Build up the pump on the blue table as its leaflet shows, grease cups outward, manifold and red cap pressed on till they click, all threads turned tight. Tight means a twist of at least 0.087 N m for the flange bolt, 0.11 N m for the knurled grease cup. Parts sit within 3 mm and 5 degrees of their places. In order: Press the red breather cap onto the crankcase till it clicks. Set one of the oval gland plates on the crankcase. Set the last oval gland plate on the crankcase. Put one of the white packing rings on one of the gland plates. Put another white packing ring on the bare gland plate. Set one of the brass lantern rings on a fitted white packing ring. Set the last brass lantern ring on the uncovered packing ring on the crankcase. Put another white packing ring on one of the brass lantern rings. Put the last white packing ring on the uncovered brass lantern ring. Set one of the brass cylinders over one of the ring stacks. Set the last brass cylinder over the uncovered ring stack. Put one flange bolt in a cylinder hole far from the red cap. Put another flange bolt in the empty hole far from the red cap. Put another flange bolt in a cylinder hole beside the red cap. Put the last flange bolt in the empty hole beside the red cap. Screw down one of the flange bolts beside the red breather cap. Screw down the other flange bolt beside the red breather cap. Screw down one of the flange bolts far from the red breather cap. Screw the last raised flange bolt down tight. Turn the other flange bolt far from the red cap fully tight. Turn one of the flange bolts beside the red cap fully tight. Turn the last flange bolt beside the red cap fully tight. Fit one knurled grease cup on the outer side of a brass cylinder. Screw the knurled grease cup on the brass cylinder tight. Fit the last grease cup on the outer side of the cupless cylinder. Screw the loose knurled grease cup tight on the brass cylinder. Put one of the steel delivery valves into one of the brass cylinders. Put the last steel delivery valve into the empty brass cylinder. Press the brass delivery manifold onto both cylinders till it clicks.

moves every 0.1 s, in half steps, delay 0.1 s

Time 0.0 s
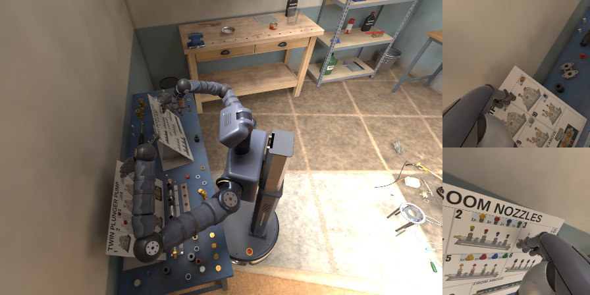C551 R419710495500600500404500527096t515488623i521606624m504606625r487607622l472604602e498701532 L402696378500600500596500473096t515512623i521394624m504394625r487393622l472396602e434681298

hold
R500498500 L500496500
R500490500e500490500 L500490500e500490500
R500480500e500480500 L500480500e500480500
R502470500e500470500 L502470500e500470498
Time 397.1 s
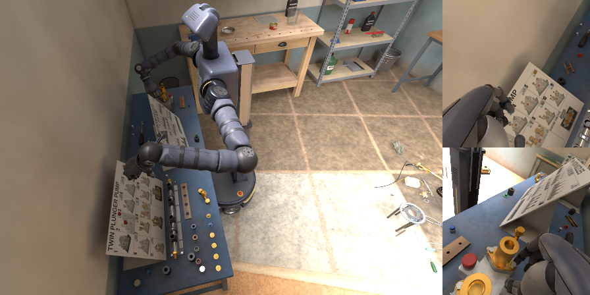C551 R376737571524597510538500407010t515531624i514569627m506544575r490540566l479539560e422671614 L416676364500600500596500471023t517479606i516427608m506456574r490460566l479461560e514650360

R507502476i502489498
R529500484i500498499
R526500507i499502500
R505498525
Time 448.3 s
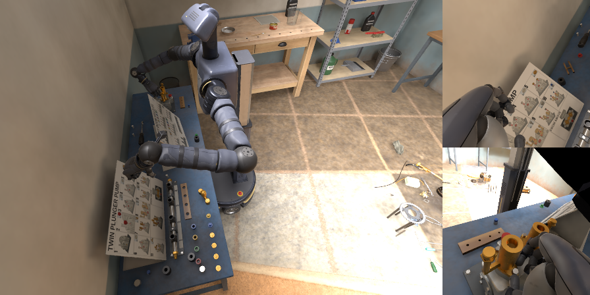C551 R376742585529593522570495429006t518532607i518563608m507543574r490540566l479540559e414675606 L415676364500600500596500471023t517479606i516427608m506456574r490460566l479461560e513650360

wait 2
Rt500504500i501496500
Rt500505500i501495500
Rt500500499i501495500
Ri501495500
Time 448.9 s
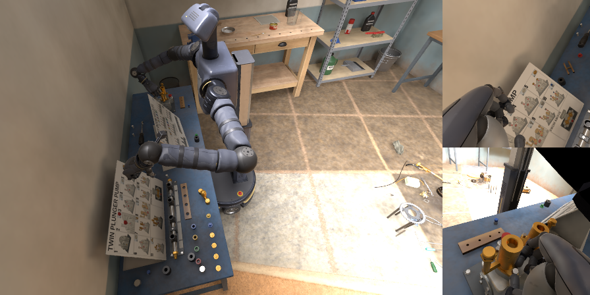C551 R376742585529593522570495428003t518533607i519559608m507543574r490540566l479540559e414675606 L415676364500600500596500471023t517479606i516427608m506456574r490460566l479461560e513650360

Ri500495500
Ri500495500
Ri500499499
Rt501510496i502491494m499501499r500500499l500500499
Rt502519490i504484487m500500497r500500497l500500497
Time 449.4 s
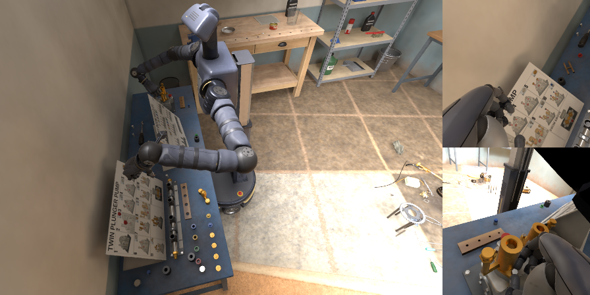C551 R377742585529593522570495428000t518534605i519555608m507543573r490540566l479540559e414675606 L415676364500600500596500471023t517479606i516427608m506456574r490460566l479461560e513650360

Rt502521488i504481485m500500497
Rt503522486i505479483m500500497r500500497
Rt503523485i505478482m500500497r500500497l501501498
Rt503522485m500500497l501501498
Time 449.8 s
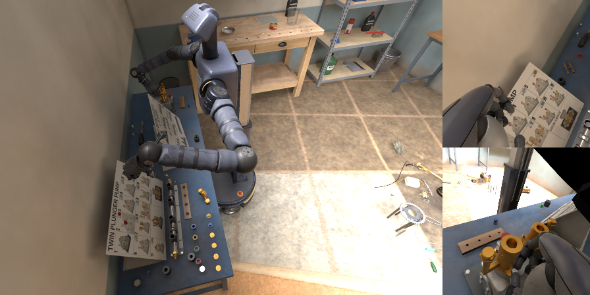C551 R376742585529593522570495428000t518535606i519555608m506544570r490540562l479540556e414675606 L415676364500600500596500471023t517479606i516427608m506456574r490460566l479461560e513650360

Ri505477481m500500497r500500497l500501498
hold
R502502502500502500500m500500497r500501497l500500498
R503504504500516500500
R501506504500530500500m500500497r500501498l500501498
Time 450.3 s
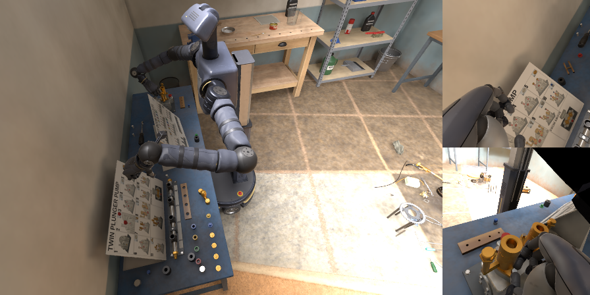C551 R376742585529593521568495427000t518535606i519555609m507544566r490540558l479541553e415675607 L415676364500600500596500471023t517479606i516427608m506456574r490460566l479461560e513650360

R501506504500538500500
R501506504500540500500
R503506504500540500500m500501499r499501499l500500499
R503506504500540500500e523488524
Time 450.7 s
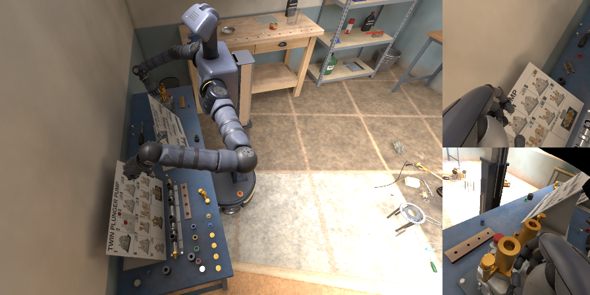C551 R376742585534593513546495412000t518535606i519555609m507544563r490541557l478542552e418674610 L415676364500600500596500471023t517479606i516427608m506456574r490460566l479461560e513650360

R503506504500540500500
R503506504500540500500m500501500r500502499
R503506504500540500500
R500506502500540498500
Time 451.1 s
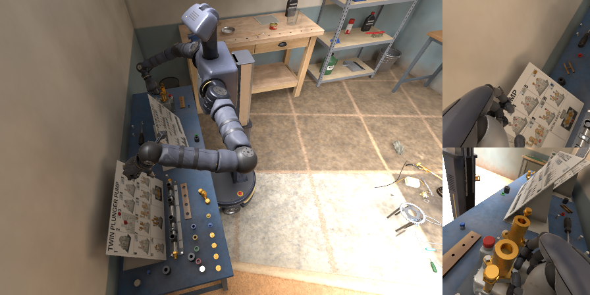C551 R376742585535593503519495402000t517535606i519555609m506545563r490543556l478542551e424672615 L415676364500600500596500471023t517479606i516427608m506456574r490460566l479461560e513650360

R500506502500538500500
R498506502500534500500
R498506502500530500500
R498506502500526500500
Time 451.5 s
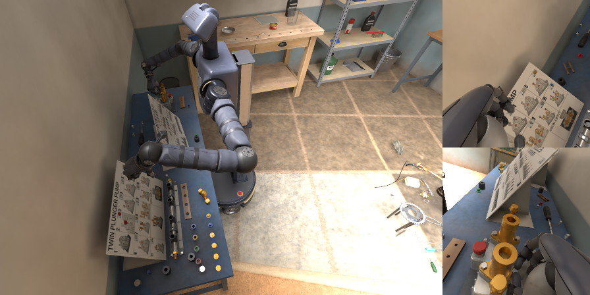C551 R376742585535593493494495400000t517535606i519555609m506545563r490543556l478542551e429670619 L416676364500600500596500471023t517479606i516427608m506456574r490460566l479461560e513650360

R498506502500520500500
R498506502500518500500
R498506502500518500500
R498506502500516500500
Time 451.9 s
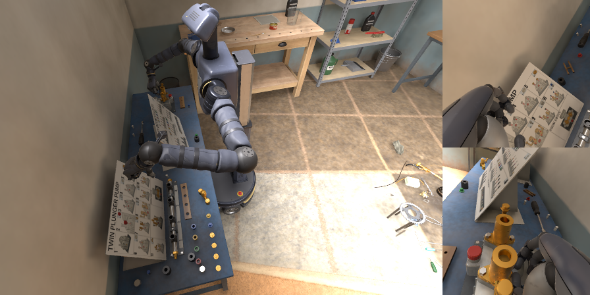C551 R376742585534593488479495402000t517535606i519555609m506545563r490543556l478542551e432668621 L416676364500600500596500471023t517479606i516427608m506456574r490460566l479461560e513650360

R498506502500516500500
R498506502500516500500
hold
R498506500500504500500
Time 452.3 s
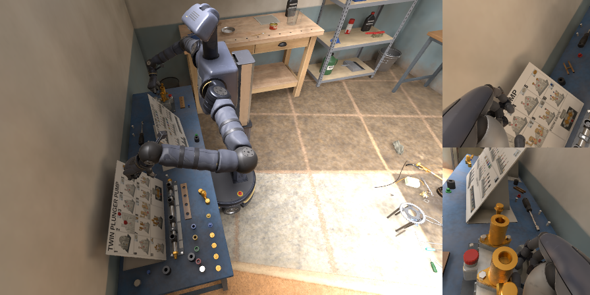C551 R376742585532593485469495405000t517535606i519555609m506545563r490543556l478542551e435666623 L416676364500600500596500471023t517479606i516427608m506456574r490460566l479461560e513650360

hold
hold
R500504500500498500500t502512493i502487491
R502502500500494500500t500499500i500499500
R502502500500492500500t500498500i500501500
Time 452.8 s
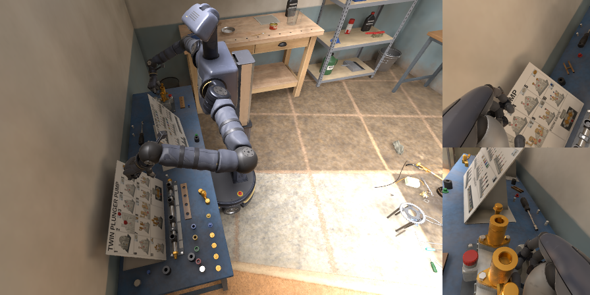C551 R376742585532593485470495405000t518535606i520555609m506545563r490543556l478542551e434666623 L416676364500600500596500471023t517479606i516427608m506456574r490460566l479461560e513650360

R502502500500492500500t500497500i499503500
R504500499500490500500t500496501i500505500
R504498497500486500500t500496500i500504500
R500498498500478500500t500499500
